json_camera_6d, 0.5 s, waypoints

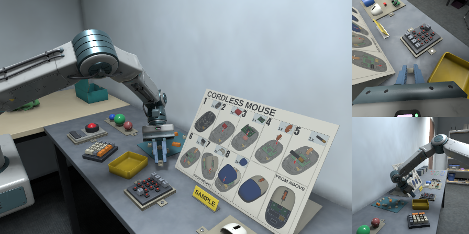R -53 148 868, 10 95 -30, -99 7 -13, 18. Camera 505, -1 -93 -38
{"arm": {"position": [-0.053, 0.148, 0.868], "rotation": [0.105, -0.312, -0.944, -0.989, 0.067, -0.132], "gripper": 0.018}}

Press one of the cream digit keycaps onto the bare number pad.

{"arm": {"position": [-0.052, 0.148, 0.861], "rotation": [0.144, 0.197, -0.970, -0.989, 0.057, -0.135], "gripper": 0.017}}
